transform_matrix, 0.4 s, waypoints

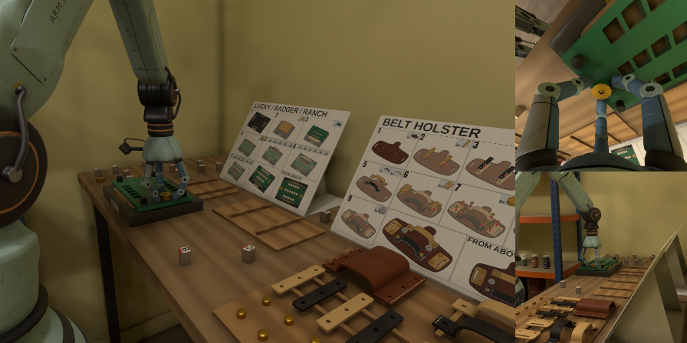R 301 320 59, 0 -1 -100, 93 37 0, 37, tips 0 -26 146, 23 13 146, -22 14 146. Base. Camera 23 -419 337, 59 76 -27, 80 -60 3
matrix: -0.372 0.928 0.005 0.301 0.928 0.372 -0.008 0.320 -0.009 0.002 -1.000 0.059; gripper: 0.037; thumb: 0.000 -0.026 0.146; index: 0.023 0.013 0.146; middle: -0.022 0.014 0.146
base: 0.000 0.000 0.000

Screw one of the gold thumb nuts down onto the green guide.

matrix: -0.972 0.235 0.002 0.301 0.235 0.972 -0.004 0.320 -0.003 -0.004 -1.000 0.059; middle: -0.023 0.014 0.146
